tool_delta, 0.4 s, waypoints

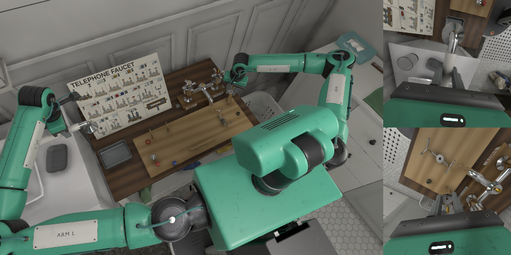R 267 983 730, 0 100 -1, -95 0 33, 25. L -405 798 388, 0 100 0, 49 0 -87, 23. Base. Camera 1141, 6 88 46, 100 -7 0

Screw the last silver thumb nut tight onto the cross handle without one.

R455548440500500412475 L500500499500500500477
